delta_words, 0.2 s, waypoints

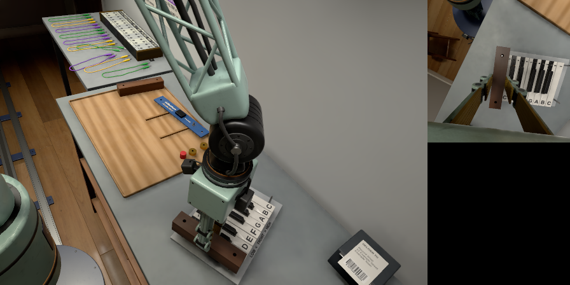R 73 624 342, 0 100 0, 54 0 84, 38. Base. Camera 732, 9 69 72, 99 -13 0

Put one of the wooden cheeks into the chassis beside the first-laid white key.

R down 5 tipaway 0 close 10 B500500500
